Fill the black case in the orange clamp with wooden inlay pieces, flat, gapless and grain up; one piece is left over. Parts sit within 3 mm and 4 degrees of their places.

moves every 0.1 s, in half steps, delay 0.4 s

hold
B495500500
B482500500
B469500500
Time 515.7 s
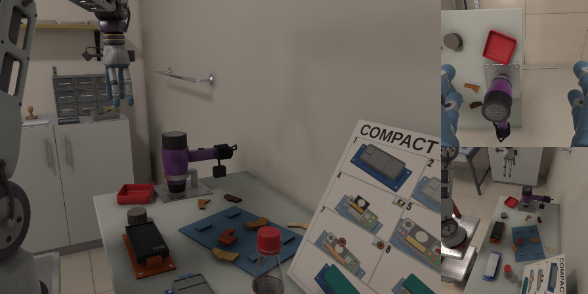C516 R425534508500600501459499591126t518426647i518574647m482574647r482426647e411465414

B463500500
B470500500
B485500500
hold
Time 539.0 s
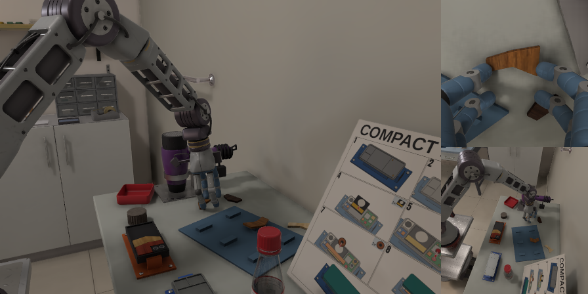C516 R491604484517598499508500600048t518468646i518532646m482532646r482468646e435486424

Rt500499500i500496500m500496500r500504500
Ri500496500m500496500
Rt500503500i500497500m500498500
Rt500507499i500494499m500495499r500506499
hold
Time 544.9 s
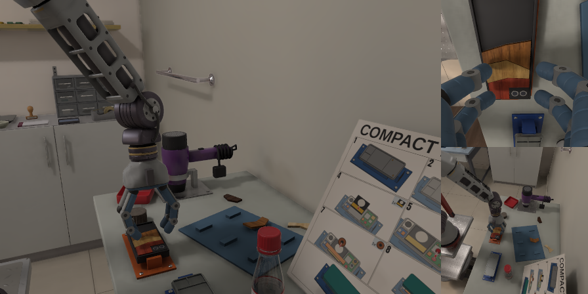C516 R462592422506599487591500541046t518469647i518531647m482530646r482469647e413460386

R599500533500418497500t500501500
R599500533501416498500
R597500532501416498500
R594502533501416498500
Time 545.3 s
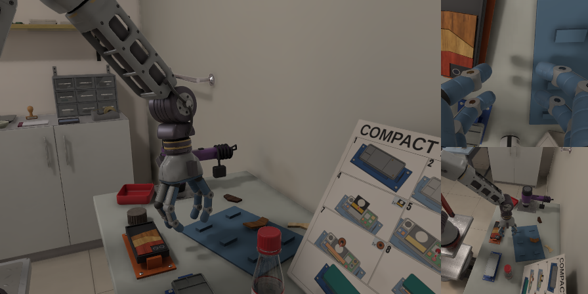C516 R483591428510599490569500572048t518468647i518532647m482532647r482468647e422464390

R592502533501416498500
R591500535501416498500
R589500534501416498500
R587500533501414498500
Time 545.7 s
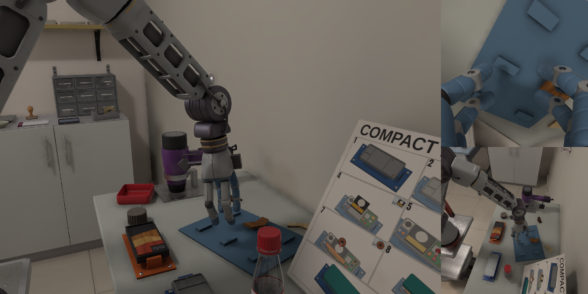C516 R504591436515599498514500599047t518469647i518532647m482532647r482468647e433469394

R586500531501414498500
R586502531504418498500
R587506530504422498500
R580512525501436498500
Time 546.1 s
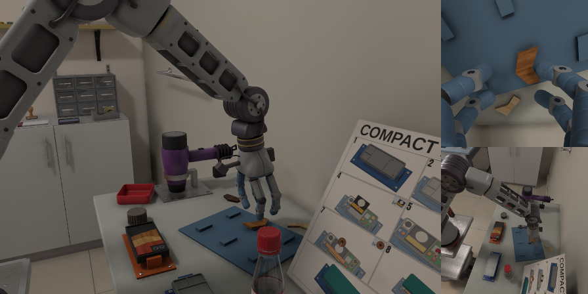C516 R524591443514599508453500588047t518469647i518532647m482532647r482468647e446477397

R568526521501458498500
R548532515501480498500
R524530505
R507518500501498498500
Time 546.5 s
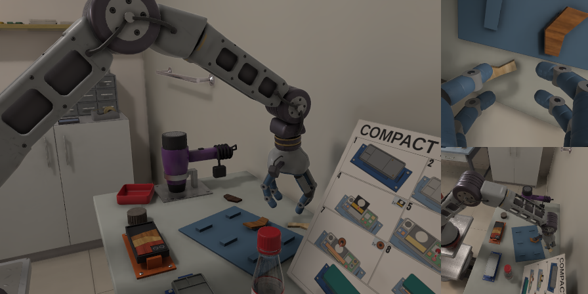C516 R543591450508599515411500546047t518469647i518532647m482532647r482468647e460490400

R502508501
R500502500
hold
hold
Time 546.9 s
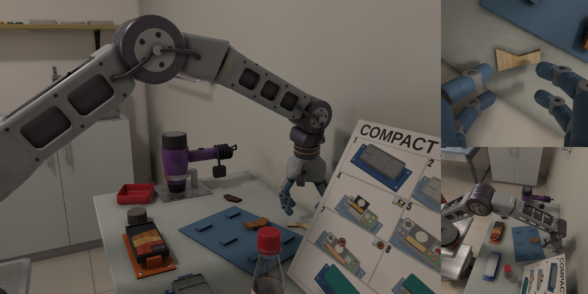C516 R551597453506598517406500533047t518469647i518532647m482532647r482468647e469501403

R495506504
R493514507500502500500
R493522507
R494524505
R495520504
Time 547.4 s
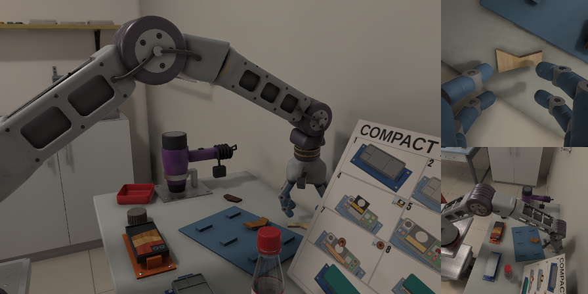C516 R551598453506598517406500533047t518469647i518532647m482532647r482468647e469502403

R499512502
hold
R500502500
Rt500501500i500498500m500498500r500502500
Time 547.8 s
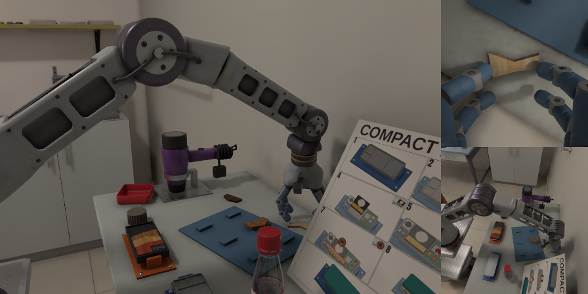C516 R550602454506598517406500534047t518469647i518532647m482532647r482468647e469503404

Rt500505500i500495500m500495500r500505500
Rm500495500
Rt500505500i500495500m500495500r500505500
Rt500501500i500498500m500499500r500501500
Rt500504499i500494499m500495499r500505499
Rt500506498i500491498m500493498r500506498
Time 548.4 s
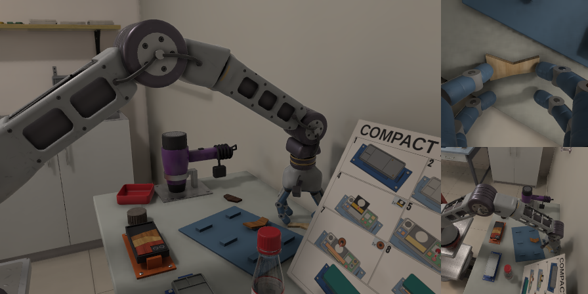C516 R550603454506598517406500534045t518470647i518531647m482530647r482470647e470503404

hold
hold
R500488500
R496472499500502500500
R478448497498512499500
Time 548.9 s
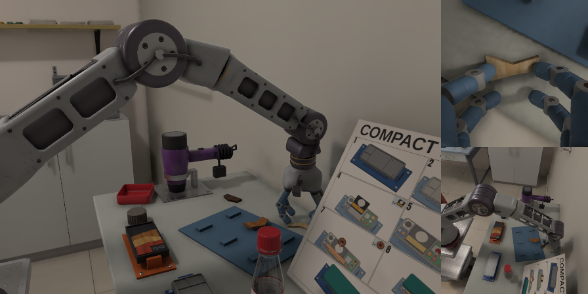C516 R550603454506598517406500534041t518472647i518529647m482523646r482477646e470503404

R455436490498526499500
R434450485500546500500
R423476480499564502500
R419492476498572503500
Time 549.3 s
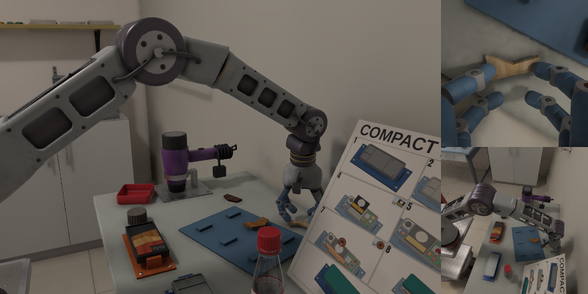C516 R549601454506598517406500534041t518472646i518529647m482520645r482479645e469502404

R416496477499576502500
R415500474499576502500
R414498476499576502500
R415500474498576503500
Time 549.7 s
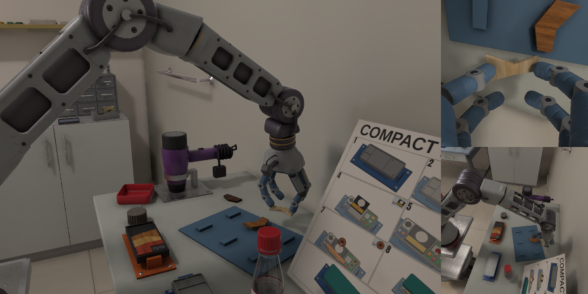C516 R536591451511598514422500563041t518472646i518529647m482520645r482479645e457487401

R413500475498576503500
R411500473499578502500
R408498474499578502500
R408500474500576503500
